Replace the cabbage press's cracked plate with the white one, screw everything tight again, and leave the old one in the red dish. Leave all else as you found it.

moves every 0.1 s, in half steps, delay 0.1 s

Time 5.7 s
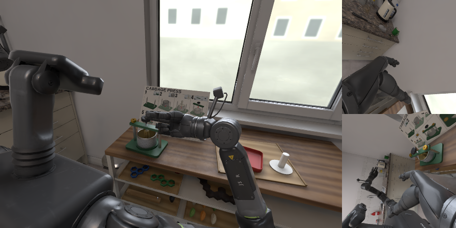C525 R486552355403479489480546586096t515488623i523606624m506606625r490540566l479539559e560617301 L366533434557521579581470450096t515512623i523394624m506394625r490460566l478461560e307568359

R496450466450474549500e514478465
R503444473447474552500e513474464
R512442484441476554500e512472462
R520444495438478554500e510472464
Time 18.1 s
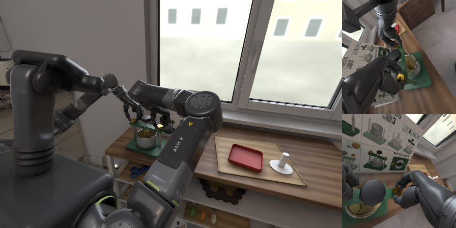C525 R489598419500600500581500559019t515530624i524565625m505563624r490540564l479539558e526547349 L453598434500600500401500511019t515471623i523437624m505436624r490460563l479460557e373592410

R500498500500418500500t504529488i497482494m500486494r500500497l501500498 L503502500501418501500t504457477i499523491m502520491l500500498e463494496
R499498499500398500500t503525491i498484495m499488496r500500497l500500498 L503502500500396500500t500462481i501521492m503516492r500500497l500500498
R500498497500392500500t503520493i498487496m500491497r500500497l500500498 L501502499500392500500t497467485i501518494m503513494r500499497l500500498
R500498497501390501500t503515495i498489497m500493497l500500498 L501502499500390500500t496473490i499514496m501511496l500499498
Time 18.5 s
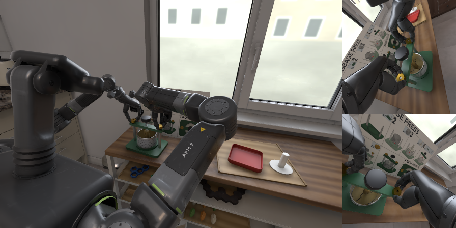C525 R489598419500600499545500589020t514529624i524565625m506563625r490540560l479540555e536549343 L453598434499600500407500464018t520470623i523437625m504437624r490460560l479460554e367591409

R499498499500392503500t502511497i498491498m501494498r500501498l500501498 L501502499500392500500t496478493i499511497m501510497r500499498l500499498
R499498499499396501500t502510498m500495498l500501498e535554487 L501502499500394500500t498482494i498507498m500509497r500499498l500499498e545464508
R497498497500398500500t502511497i498490497 L499502499500396500500t500487496i499503499m500507498e545430505
R497498497500394500500t502514497i498489497m500494498r499501499l500501499e503570524 L499502499501392501500t502489497i499502499m500506498r499499499e548402499
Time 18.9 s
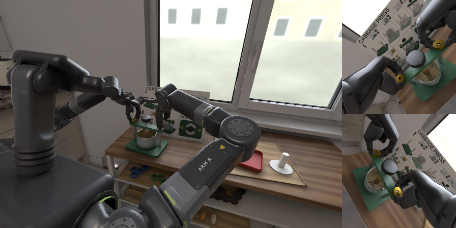C525 R490598420500600500472501596021t515528624i524565626m506564625r491541557l479541552e547560337 L454598434500600499455500410020t512472624i524438625m506435625r490459557l478459552e372586410

R499500496500396500500t502515496m500493498 L497502497501394501500t504485496i499505499m500509497r499498499e554394491
R499500496500426503500t502518494i498488496m500492497r499501499 L496500498501424501500t504478493i498509497m499512495e544422489
R499498496500464500500r500501499 L496500498500462500500t506469488i498514496m499517493r500499500e524456491
R497498494499488499500t502517495m500493497r500502499 Lt506467486i498515494m499518492
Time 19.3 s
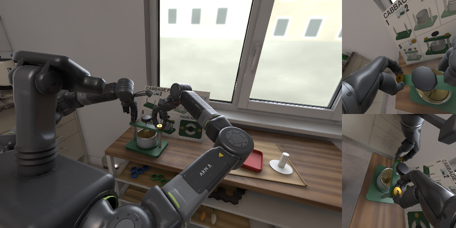C525 R490598420500600500419499559021t515528624i524565626m506563625r490542557l478542551e546571342 L454598434500600501520500402020t513472623i524437625m506434625r490457556l478458551e381567409

Rt502518495i499487496m500492497 Lt506466486i498516495m499519492
Rt503520494i498486496m500491497 Lt505467487i497514495m499518492
R499498496i498487496 Lt505470489i497512496m499517493
Rt504519494m500492497 Lt505475491i497510497m500514495
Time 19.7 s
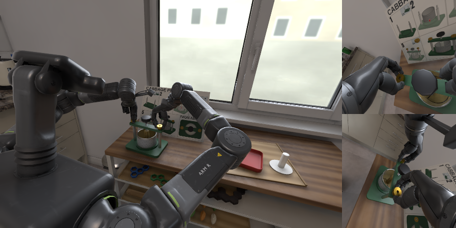C525 R489598420500600500416500554020t514529624i524564626m506563625r490543556l478542551e546571343 L454598434501600500525500403019t513471624i525439625m506435625r490457556l478458551e382565408

R499498499500500500500 L499498499500500500500t505476492i498510497m499513495
hold
hold
Lm500514494
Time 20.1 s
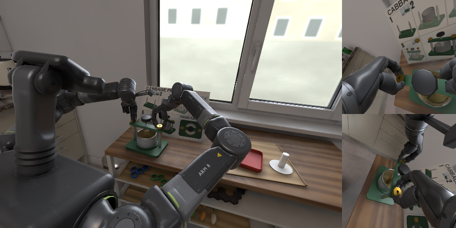C525 R489598420499600500416499554020t515528624i524564626m506563625r490543556l478542551e546571343 L454598434501600500525500403020t514471624i524438625m506435625r490457556l478458551e382565408

R499498499500500500500 L499498499
hold
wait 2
R499498496499512499500t502514496i499491497m500494498 L499500499500510500500t503482494i498508497m500510496e490492498
R499498496499528499500t501505499i500497499m500498499 L497502497499526501500t501494499i499503499m500504499e475486496
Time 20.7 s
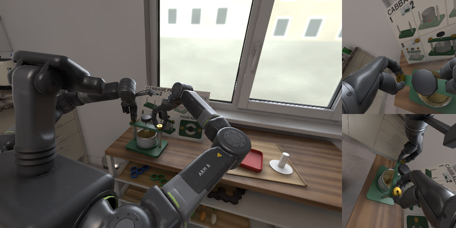C525 R489598420499600500416499554020t515528624i524564626m506563625r490543556l478542551e546571343 L454598434501600500525500403020t514471624i524438625m506435625r490457556l478458551e382565408

R499498496499558499500t500499500i500501500m500501500 L497502497499556501500t500501500i500499500m500499500
R499500496500584500500t501499500i499502500m500501500 L497502497500584500500t499501500i500499500m500498500e428518498
R499500496501600499500t501498500i499502500m500501500 L497502497500598500500t499501500i500499500m500498500
R499498496501602499500t501498500i500502500m500501500 L497498497501602499500t499502500i500498500m500498500
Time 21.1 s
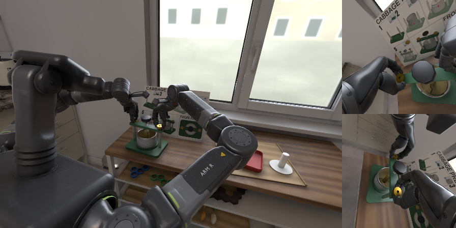C525 R489598419500600499441501581024t513526624i524566626m506566626r490543556l478542551e548567339 L454598434500600499490499401024t516474624i524436625m506434625r490457556l478458551e373564408

R499496499500606500500t501495500i500506500m500505499r500499501l500499501 L499498499500606500500t499505500i500494500m500495500r500501501l500501501
R501498499500608500500t501496500m500505499r500500503l500500503e458444525 L499498499499610499500i500493500m500494500r500500503
R500496500501610499500r500499504l500499503 L500496500500610497500t500503500i500495500m500497500r500501504l501502505
R500496500501610499500i500501500m500501500r500497505l501497504 L499496501500610497500i500499500r500503504l501501504
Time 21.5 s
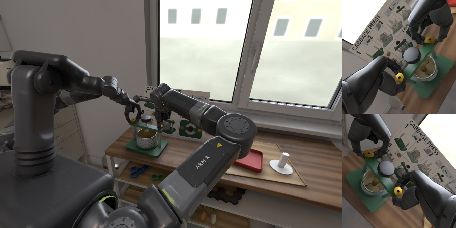C525 R489598419499600499510501600034t515522624i524572626m506571625r490543557l478541552e544556339 L453598433498600499426498433034t514478624i524429626m506429625r490458557l478459552e361572407

R499498499501608499500i500499500r500498506l501498504e420466552 L499496501500608497500r500502505l501502504
R500498497499610499500l501499503 L500498500499608499500r500500504l500500504
R500496497499588499500 L503498497500588497500r500499503
R500496497499546499500r500500502l500500502 L503496497501546499500r500500502l500500502
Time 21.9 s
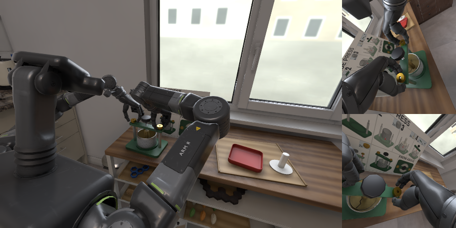C525 R489598419500600500577500564035t515522624i523572626m506572625r490540564l479539557e529549349 L453598434499600499400499503036t515479624i524428626m506428625r490460563l479461557e364579409

Lr500500502
R500498494500502500500 L500496494501502501500
L500498497500500500500r500500501
R499500499
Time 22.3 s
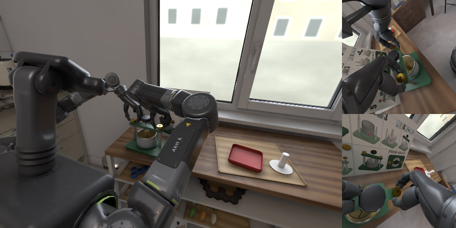C525 R489598419500600500588500547035t515522624i523572626m506572625r490540566l478539559e524548352 L453598434500600500403500524036t515479624i524428626m506428625r490459566l478461559e368579409

hold
hold
R501498499500498500500t500504500i500494499m500496500e499496499 L502498496500498500500t500495500i500506500m500505500
R501498499500494500500i500494499 L500498497500496500500
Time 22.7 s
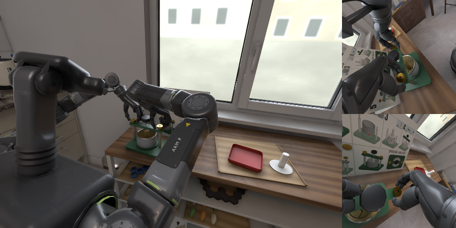C525 R489598419500600500588500547035t515522624i523572626m506572625r490540566l478539559e524549352 L453598434500600500403500524036t515479624i524428626m506428625r490459566l478461559e368580410

R500496497500494500500t500504500i500495500m500496500 L500498497500494500500i500506500m500505500
R500498497500488500500t500503500i500497500m500496500 L500500497501488501500t500496500m500504500
R500498497500452500500t500503500i500501500m500496500 L500498497501452501500t500499500
R502498496501414501500t500500501i500502500 L500498497500414500500t502483495i499510497m500507497r500500499l501499499e454480488
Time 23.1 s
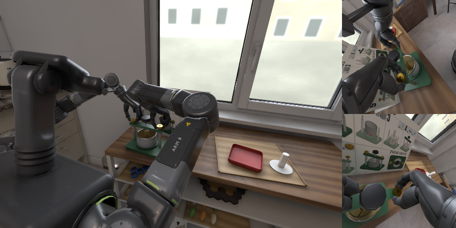C525 R489598419500600500586500552026t515526624i524566625m506567625r490540566l478539559e525548351 L453598434500600500402500519025t514474624i524434626m506434625r490459566l478461559e367579409

R503498494501394501500t501515496i499492498m500493497r500500499l501500499 L500496497500394500500t505466486i497518493m499515493r500500497l501499497
R502496496501392501500t503534486i498481494m499485493r500500497l501501498e578538452 L502496496501392499500t505463484i497520492m499517492
R499498499500392500500t504537482i497478492m499482491l501500497 L501496499501392499500t505469487i497517494m499515493r500500497l501500497
R499498499500394500500t504537483i497477492m499481492r500500497l501500497e554544464 L501494499501394499500t505469488r500500497
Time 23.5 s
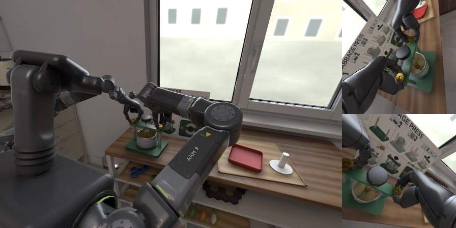C525 R489598419500600500535500594020t515530624i524566625m506564624r490540565l479539558e540553342 L453599434499600500411499454020t514471624i524437625m506436624r490459563l479460557e359574407

R499498499501394501500t504533486i497479493m500484493r500500497 L501494499500394500500t504474491i497514496m500512496l500500498
R499496499501394501500t504526490i498483495m501487495r500500497l500500498 L501494499500394500500t503480494i498511497m500509497r500500497l500500498
R499496499500396500500t504521492i497486496m501491496r500500497l500500498 L501494499500394500500t503484496i498509498m500507498l500500498e578462505
R497498497500394500500t503515495i498489497m501494497l500500498e488580541 L500496497500392500500t503488497i499506498m500505498r500499497l500499498e586448497
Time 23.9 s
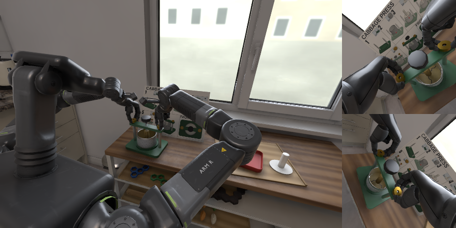C525 R490598419500600500463500593019t514530624i524565625m505563625r490540561l479539555e548563337 L453598434500600500465500406021t514472624i524437625m506436625r490460560l479460554e367567408

R497498497500398500500t502509497i499492498m500496498r500501497l500501498 L500496497500398500500t504492498i499504499m500503499l500499498e585432487
R499498496501434501500t502507498i499494498m500498499l500501498e474548540 L499496499501436501500t504494499i499503499m500502499r500499498
R497498494500472500500t502507499i499494499 L497494497500472503500t503495499i499502499r499499499l500499500
Rt502511498i499492498m500496499r500501499l500501499 L497496497499494501500t502492499i499503499m500504499
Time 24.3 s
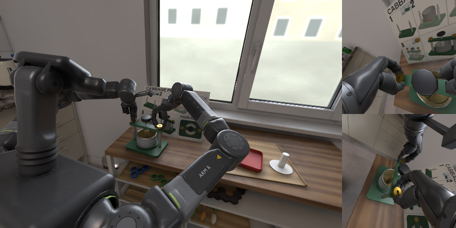C525 R489598420499600500415499552021t515528624i524565625m506564624r490541558l479540552e545575345 L453598434501600501528501404022t514473624i524437625m506435625r490459557l479459552e381557406

Rt503518495i498489497m500492497 Lt501492498
R499498496t504520494i498488497m500491497r499501499l500501500 Lt501489497i499505498m500505498r500499499
R497498497500500500500t504518494m500492497r499501499l500501500 Li499505499l500500499
hold
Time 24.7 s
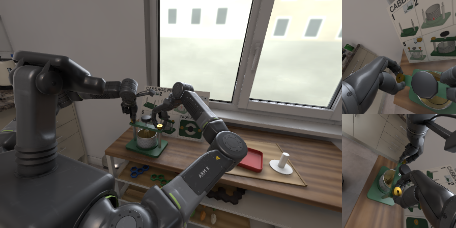C525 R489598420499600500413499550021t514529624i523565626m506564625r490542557l478541551e545576345 L453598434500600500531500405022t515473624i523437625m506435625r490458557l478459552e382557406

R499498496r500501499
hold
R499498496500506497500t502511497i499493498m500496498 L497496497500504500500t500494499i500503499m500503499
R499498496500516497500t500502500i500499500m500499500 L499496496500514500500t500499500i500501500m500501500e489490497
R499498496500536497500t500499500i500501500m500501500r500499500 L500496497500534500500t500501500i500499500m500499500e468484494
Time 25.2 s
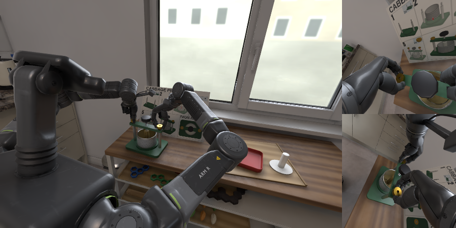C525 R489598420499600500414499552021t514528624i524565626m506564625r490543556l478542551e545576345 L453598434500600500529500404022t515473624i524436626m506435625r490457556l478459551e382557406

R500498494499568499500t501499500i500502500m500501500 L500498497500566500500t500501500i500498500m500498500
R500498497499592499500t501498500i500502500m500502500 L497498497500592500500t500502500i500498500m500498500
R499500499500604500500t501498500i500503500m500501500 L496500498500604500500t500503500i500497500m500497500
R500498500501604499500t500496500i500506499m500504499r500499502l500499502e493454495 L497498500499604499500t499504500i499493500m500495500r500501502l500501502
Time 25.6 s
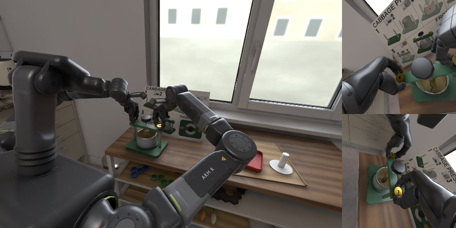C525 R489598419500600499449501586027t514526624i524568626m506568626r490542556l478542551e548572340 L453598434499600500480500402027t516475624i524433626m506432625r490457556l478459551e371557405

R501498499501604499500t501496500i500504499m500505499r500499504 L500498500499604499500i500494499m500496500r500503504l500501503
R499496499501606499500l501498505 L499498499499606499500i500497500m500498500r500502506l501503504
R499498499500604500500m501501500r500499506l501499504e446452539 L499498499500604497500r500501504l501501505
R499496499500604500500l500500503 L500498500500604497500i500501500
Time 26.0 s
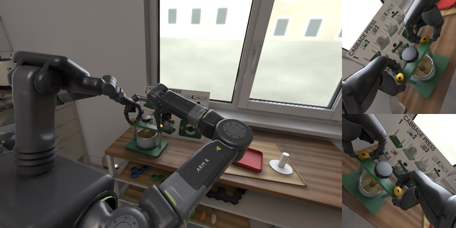C525 R489598419499600500520500598035t515522624i524572625m506573625r490541560l478540555e545563342 L453598434499600500419499441035t515478624i524427626m506428626r490460561l478461555e359566405

R501496499499606499500r500500504l500500503 L500498500499606499500r500500502l500499503
R499498499499608499500r500500502l500500502e411458551 L501498499500608500500r500500502l500500502
R500498497499590499500r500500502e419450533 L500498497501590499500r500500502
R500494497500550497500l501500501 L500498497500550497500r500500502
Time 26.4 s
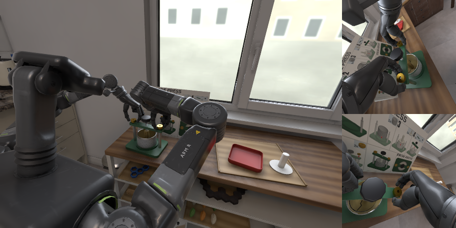C525 R489598420499600500581501559035t515522624i524572625m507572625r490540565l478540558e531555351 L453598434500600500401500511035t515478624i524428625m506428625r490460564l478461559e362574408

Lr500500502l501500501
hold
Rl500499501
R500498497
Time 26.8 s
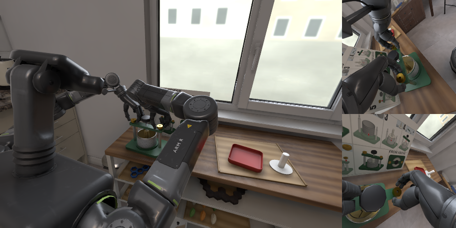C525 R489598419500600500588500547035t515522624i524572625m507572625r490540566l479540559e525551353 L453598434501600500403501524035t515478624i524428625m506428625r490460566l479461560e366575409

hold
Rt500504500i500496500m500496500 L500496497501498501500t500495500i500505500m500505500
R500498497500498500500 L500496497501496501500
R500498497500494500500t500504500i500496500m500496500 L500498497500494500500t500495500i500505500m500505500
R501498499500494500500t500503500i500496500m500496500 L500498497500494500500t500496500i500504500m500504500
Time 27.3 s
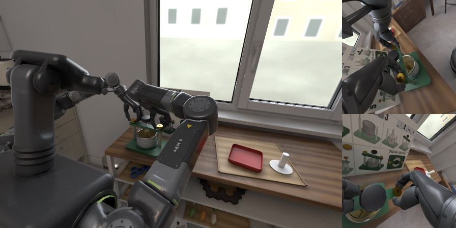C525 R489598419500600500588500548029t515525624i524569625m507569625r490540566l479539560e525551353 L453598434500600500403500523028t515475624i524432625m506432626r490460566l479461560e366575409

R501496499500476500500t500503500i500496500 L500498497500476500500t501489498i499506499m500506498r500500499l500500499
R500498497501440501500t500499500i500501500m500501500 L501498499501440501500t503472490i498514495m500513494r500500497l500500497
R502498496501408501500t502519495i499493498m499492497r500500498l500500498e573516455 L500496497501410501500t505463483i498518493m499516492e454474485
R503498494500396500500t504538483i497482493m499482492r500500497l501500497 L502496496501396499500t504470487i498515494m499513494r500500497l501500497
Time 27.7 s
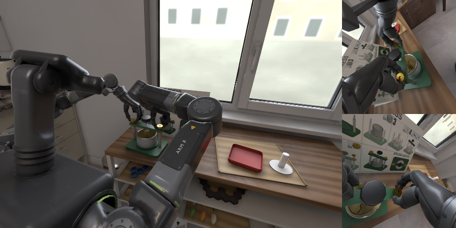C525 R489598420500600500576500565025t515526624i524566625m507567625r490540566l479539560e529552350 L453598434499600500400499503021t514471624i524435625m506436625r490460565l479461559e362574408

R503496497500398500500t505546474i497476490m499477488r500500497 L503496497500398497500t504474490i498515495m500513495r500500497
R504496499501420501500t504542478i497478491m499479490r500500497l501501497 L503494497500420497500t505478492i497513496m500511496l501499498e502466493
R504496499501444501500t503539480i497480492r500500497 L503494497500446500500t505480494i498512497m500509497r500500497l500500498
R501496499501460501500t502535484i496483495m497482493r500500497l501500498 L503496497500460500500t504483495i498509498m500507498l500500498
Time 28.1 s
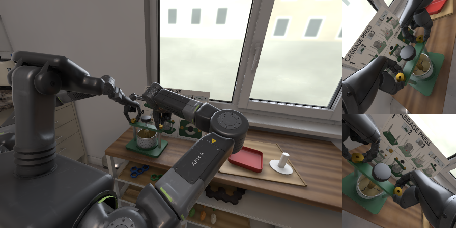C525 R489598419500600499519501598019t517531623i525563624m509566624r490540563l479539557e543558341 L453598434500600500420500440020t513471624i524435625m506436624r490460561l479460556e357567405

R504496499501464501500t500528488i497487496m499485494r500500497l500500498 L503496497500464500500t503487496i499508498m500505498r500499497l500500498
R504496499501466501500t499521492i498490497m500489496l500500498e515514489 L503496497500464500500t503490498i499506499m500503499l500499498
R504496499500466500500t498514495i499493498m499492497r500501497l500500498 L503496497500464500500t503492498i499505499m500502499r500499498l500499498
R504496499500456500500t497508498i499497499m500495499l500501498 L503496497499454501500t504492499i499504499r500499498e531476501
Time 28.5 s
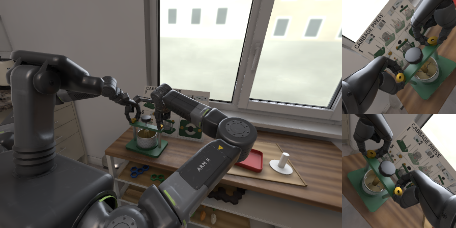C525 R489598419500600500492500600020t517530624i524564625m506565625r490540559l479540554e546561339 L453598434501600500439500421021t514472624i524435625m506436625r490459558l479460553e360564405

R503498497500430500500t496507498i499497499m500496499 L502498496499430501500t504493499m500501500r500499499l500499499
R503498497500408500500t497510498i499496499m500494498r500501499l500501499 L503496497500410503500r500498500l500499500
R504498499500400500500t498513496i499494498m500492497l500501499e493558525 L503498497501400501500e588466501
R503498500500400503500t499519494i499491498m500489496r499501499 L503498497500398500500t503494499i499503499r499500501l501500501e595462494
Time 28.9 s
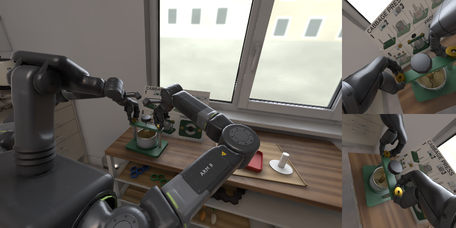C525 R489598419501600500449501586022t516529624i523565625m506566625r490541557l478541552e549567339 L453598434500600500480500402022t514473625i524435626m506436625r490458557l478459551e369558405

R503498500500424503500r499501499 L503496497500424500500
R500498500500462503500t499520493i499491497r499501499 L501496499500464503500m500501500r500501502l501501501
R500498500500490500500t499518494i499492497r500501499 L500498497t504493498l500501501
Rt498517495i499493498m499491496 Lm500502499
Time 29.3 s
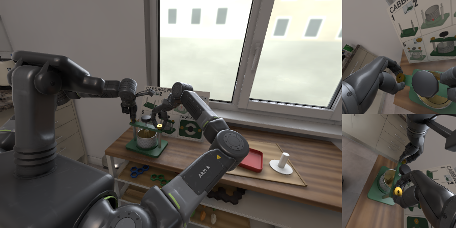C525 R489598419500600500414500550020t516529624i524564625m507566625r490542556l478541551e545574344 L453598434500600501530500405023t514473625i524435625m506435626r490458558l479459553e381553405

Lt504492498
R500498500500504500500t499511497i499496499m500494498 L501498499499504499500t502495499i499503499m500501499
R500498500500514500500t500503500i500499500m500498500 L501498499499514499500t500499500i500501500m500501500
R500498500500532500500t500499500i500501500m500501500 L501498499499532501500t500501500i500499500m500499500e473504500
